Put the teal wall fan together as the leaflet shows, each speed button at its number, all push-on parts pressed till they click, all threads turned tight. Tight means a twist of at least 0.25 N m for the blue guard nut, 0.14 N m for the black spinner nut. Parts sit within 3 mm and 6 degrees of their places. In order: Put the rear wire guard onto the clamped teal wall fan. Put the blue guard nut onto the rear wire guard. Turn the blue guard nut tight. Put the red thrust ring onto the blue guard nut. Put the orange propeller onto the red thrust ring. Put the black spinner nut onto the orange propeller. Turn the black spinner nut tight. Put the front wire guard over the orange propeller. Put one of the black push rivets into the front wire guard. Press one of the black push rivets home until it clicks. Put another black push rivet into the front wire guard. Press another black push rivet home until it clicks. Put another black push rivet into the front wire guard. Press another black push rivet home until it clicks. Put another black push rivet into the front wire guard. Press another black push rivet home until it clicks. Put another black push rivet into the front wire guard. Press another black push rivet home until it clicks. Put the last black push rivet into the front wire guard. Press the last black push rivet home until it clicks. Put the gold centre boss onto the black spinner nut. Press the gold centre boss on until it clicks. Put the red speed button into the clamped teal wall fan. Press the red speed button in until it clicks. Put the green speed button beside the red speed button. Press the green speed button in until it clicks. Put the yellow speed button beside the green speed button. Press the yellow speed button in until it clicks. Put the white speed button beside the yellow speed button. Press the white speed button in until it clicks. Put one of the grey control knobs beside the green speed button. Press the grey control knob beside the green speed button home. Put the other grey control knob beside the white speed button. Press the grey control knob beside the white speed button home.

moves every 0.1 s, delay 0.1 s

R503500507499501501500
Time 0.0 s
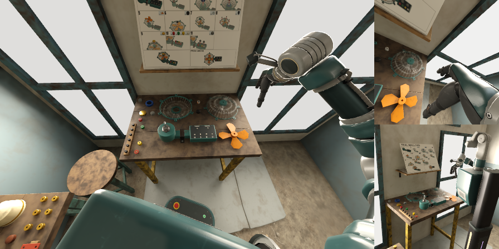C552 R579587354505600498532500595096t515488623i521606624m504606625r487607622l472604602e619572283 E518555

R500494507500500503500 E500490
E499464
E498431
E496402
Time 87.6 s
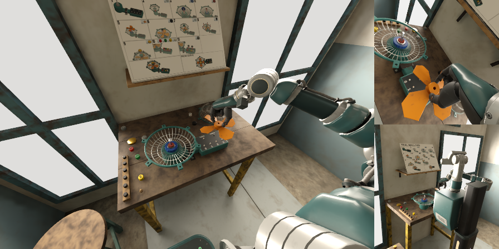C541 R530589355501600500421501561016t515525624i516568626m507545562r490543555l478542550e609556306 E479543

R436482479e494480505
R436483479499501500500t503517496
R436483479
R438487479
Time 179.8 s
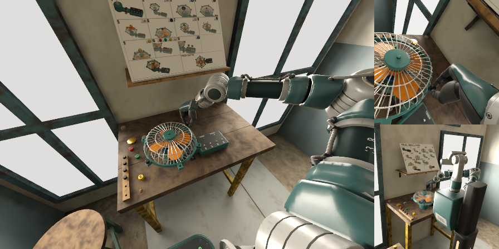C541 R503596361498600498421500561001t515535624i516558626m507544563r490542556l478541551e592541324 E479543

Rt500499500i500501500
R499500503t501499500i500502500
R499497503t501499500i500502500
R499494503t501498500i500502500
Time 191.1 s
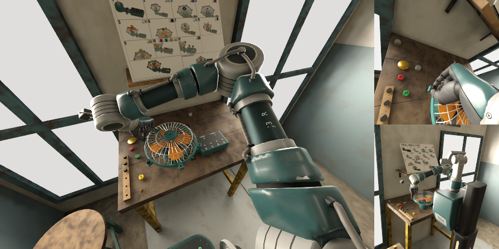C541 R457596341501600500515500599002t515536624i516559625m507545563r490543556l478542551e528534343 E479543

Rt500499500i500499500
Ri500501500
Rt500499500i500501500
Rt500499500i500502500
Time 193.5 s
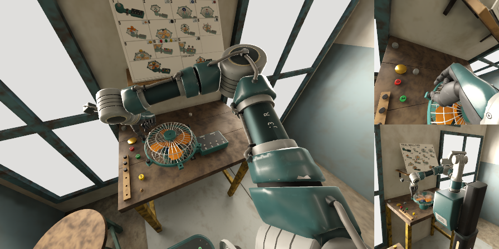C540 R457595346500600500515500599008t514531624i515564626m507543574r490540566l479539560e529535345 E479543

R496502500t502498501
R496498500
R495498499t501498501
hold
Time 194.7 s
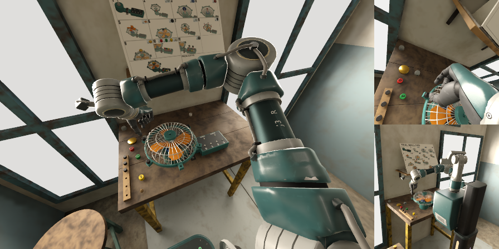C541 R456588344501600500499500600015t515526625i515568626m507543574r490540566l479539560e532532343 E479543

R481507486499456501500e530493496
R481510485499454501500e531495497
R482512484499453500500e529500498
R483513484498452500500e527503498
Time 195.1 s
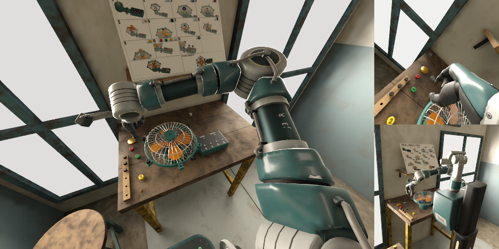C541 R449592337501600500435500576015t515526625i515568626m507543574r490540566l479539560e542539345 E479543

R484513485498452500500e524503498
R485513485498452501500e518503498
R485515486499453501500
R485515487499453500500
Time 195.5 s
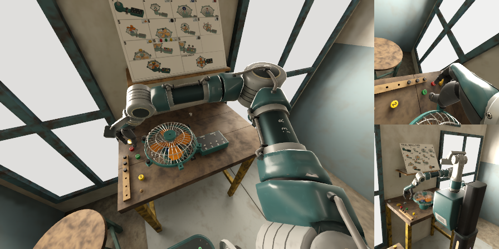C541 R446597332500600500404500528015t515526625i515568626m507543574r490540566l479539560e546545346 E479543

R484515489499453500500
R485515491500453500500
R485517493500454500500
R485517495501455500500
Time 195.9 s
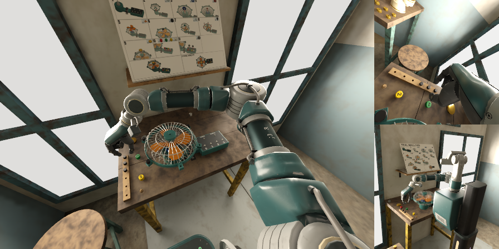C541 R441603325500600499407500464015t515526625i515568626m507543574r490540566l479539560e541558348 E479543

R484519497501458500500e476505500
R485521499501462500500e478500499
R488523502500472500500e486497499
R491524507500485500500e498496500
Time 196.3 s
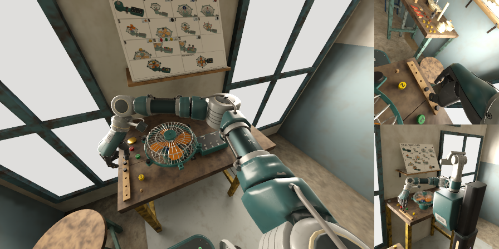C541 R438610320500600500443500418015t515526625i515568626m507543574r490540566l479539560e527567347 E479543

R493518511500495500500e507494501
R494512512
R493504512
R493502512501503499500
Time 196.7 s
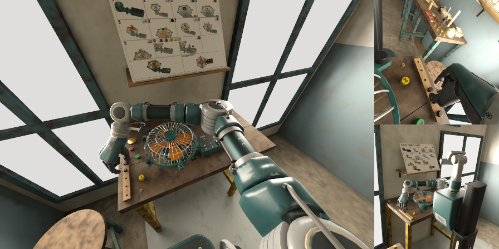C541 R437617319499600499453499412015t515526625i515568626m507543574r490540566l479539560e522573346 E479543

hold
R494503513
R494505513
R494508513
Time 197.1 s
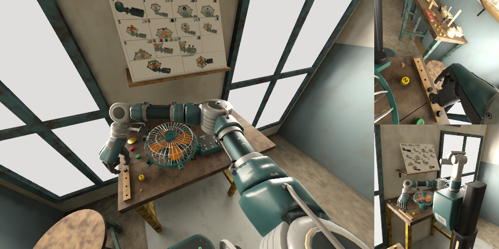C541 R437617319500600500453500412015t515526625i515568626m507543574r490540566l479539560e522572346 E479543

R494511513501503498500
R494512513t500508499i500494500
R494509513
R494506514i500494500
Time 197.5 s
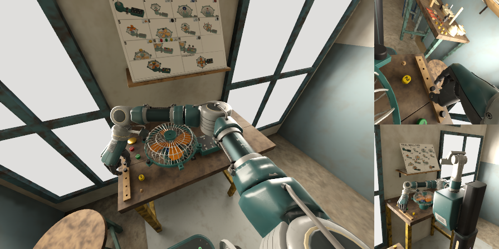C541 R437621319501600500453501412007t515532624i515564626m507543574r490540566l479539560e522574346 E479543

Rt500504500i501494500
R494503513t500503500i501494500
Rt500499500i500498499
Rt500506498i501493497m500500499r500500499l500500499
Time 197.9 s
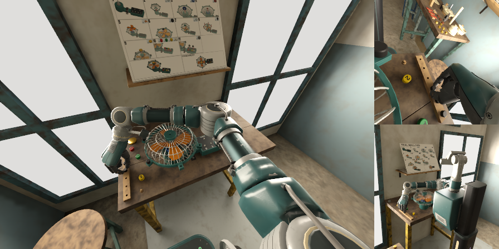C541 R437621319501600500453501412003t515533625i516559626m507543574r490540566l479539560e522574346 E479543

Rt501513495i502487495m500500497r500500497l500500497
Rt502518494i503484494
Rm500500497r500500497l501500497
Rm500500497r500500497
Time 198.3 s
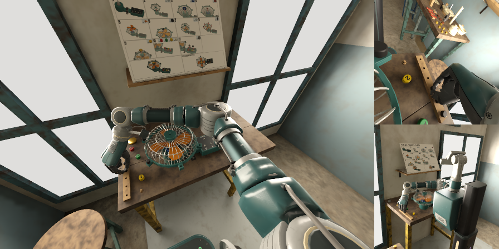C541 R437621319501600501453501412001t515535624i517558625m507544571r490540563l479539557e522574346 E479543

Rt502515495m500500497r500500497l501501498
Rm500500497r500500497l500501498
hold
Rm500500497r500501497l500500498
R496502512
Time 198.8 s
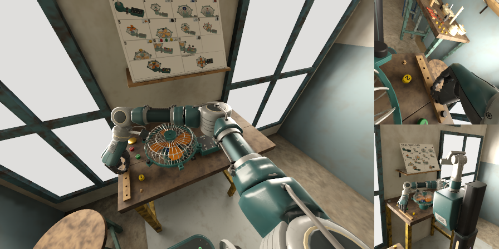C541 R437621319501600501453501412001t515535624i517558625m507544567r490540559l479540554e522574346 E479543

R497503512m500500497l500501498
hold
Rt503515494m500501498r499501499
hold
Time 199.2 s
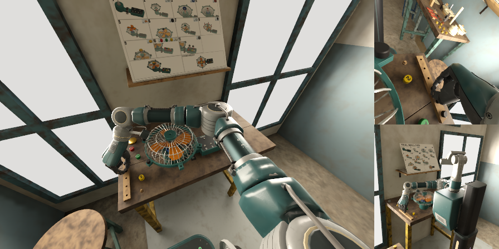C541 R438621319500600501453501412001t514535624i517558625m507544564r490541557l479541552e522574346 E479543

hold
R495497512t504515495r500502499l500501499
R495488512
R499476511e519470505
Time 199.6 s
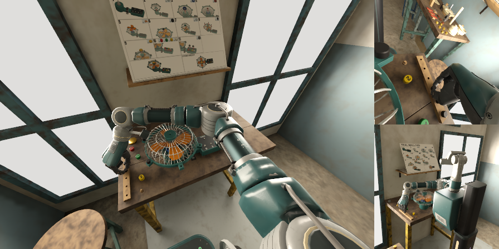C541 R438621319501600501453501412001t515535623i517558625m507545563r490542556l478541551e523574346 E479543

R506467508500502499500e526464506
R518458504499500500500e534460507
R529454500499498500500
R537449498499497500500
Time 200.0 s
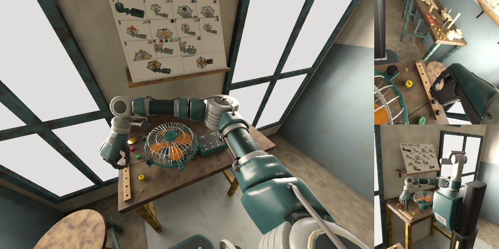C541 R445605318500600500453500412002t516535624i517558625m507545563r490543556l478542551e531565348 E479543

R542451495499496500500e551461498
R548455495499495499500
R552460496499495499500
R555467503500495499500e562475487
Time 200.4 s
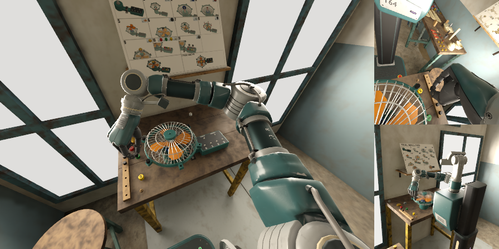C541 R464585316500600499458499409002t516535624i517558625m507545563r490543556l478542551e548557347 E479543

R558474509500495499500e566478482
R560483514500495499500e568484477
R560491518499495499500e568493473
R557499523500495499500e566495469
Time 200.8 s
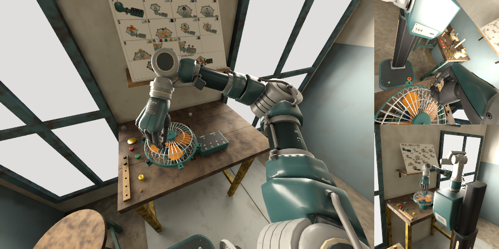C541 R486578318500600500463500407002t516535624i517558625m507545563r490543556l478542551e563555344 E479543

R553507528500495500500
R543518530500495500500
R530526531500496500500t504515495
R516528526
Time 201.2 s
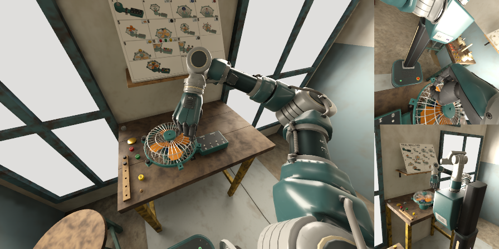C541 R509581328501600500469500405002t516535624i517558625m507545563r490543556l478542551e579559337 E479543

R506526518501499501500
R501518511
R499508507
R498501506
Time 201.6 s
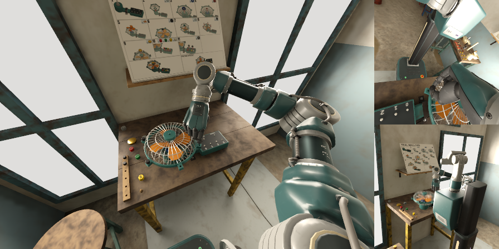C541 R514592333500600501472501404002t519535624i517558625m507545563r490543556l478542551e582564334 E479543

hold
Rt500515495
R498500506
R497501506
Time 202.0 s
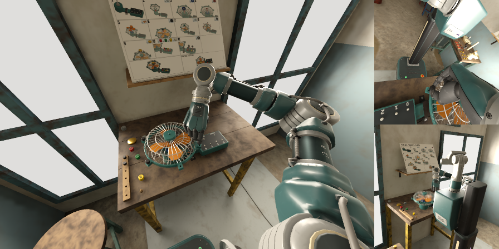C541 R514592333500600501472501404001t519535624i517558625m507545563r490543556l478542551e582564335 E479543

R496502507
R495502507
R496502507
hold
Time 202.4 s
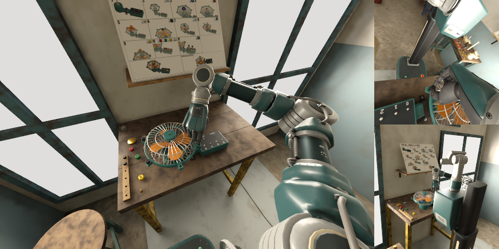C541 R513594334500600501472501404002t518535624i517558625m507545563r490543556l478542551e582565335 E479543

hold
hold
R498500506
R498502506
R498503505
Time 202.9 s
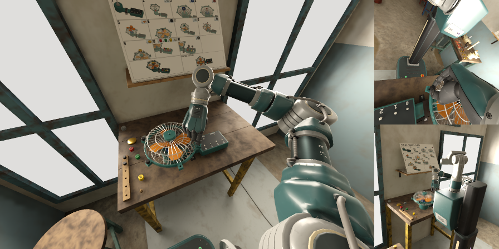C541 R513594334500600501472501404002t518535624i517558625m507545563r490543556l478542551e582565335 E479543

R497502505
R497501506
hold
hold
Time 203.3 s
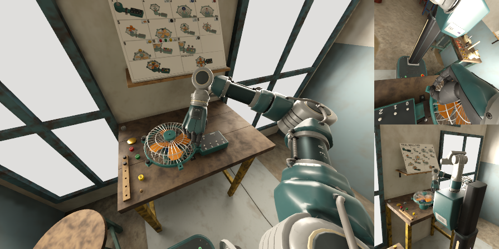C541 R513595334500600501472501404002t518535624i517558625m507545563r490543556l478542551e582565335 E479543

hold
R499501506t499515495
R499503506
hold
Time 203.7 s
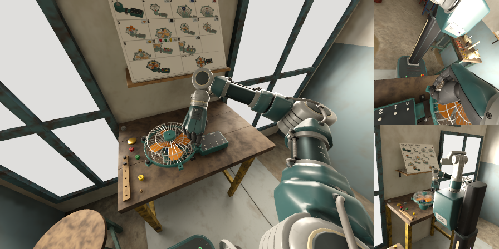C541 R513596334500600501472501404002t517535624i517558625m507545563r490543556l478542551e582565335 E479543

hold
hold
hold
R498499507
R498498508
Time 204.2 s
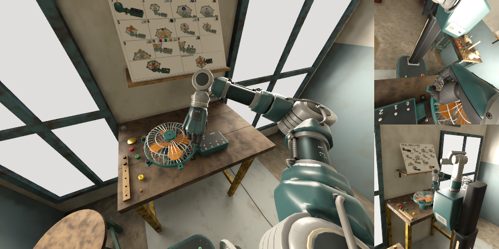C541 R513596334500600501472501404002t516535624i517558625m507545563r490543556l478542551e582566335 E479543

hold
Rt502515494
hold
hold
